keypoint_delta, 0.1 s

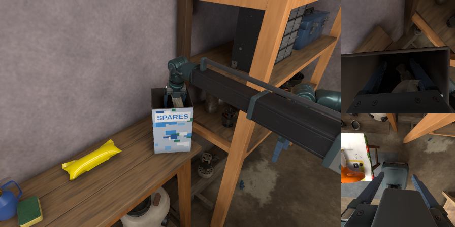R 399 590 575, 0 100 0, 72 0 70, 80. L 12 582 862, -7 97 23, 99 5 10, 66. Camera 748, 0 58 81, 100 0 0

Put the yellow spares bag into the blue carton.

R500500500500500500500500500 L500501500500500500500500500
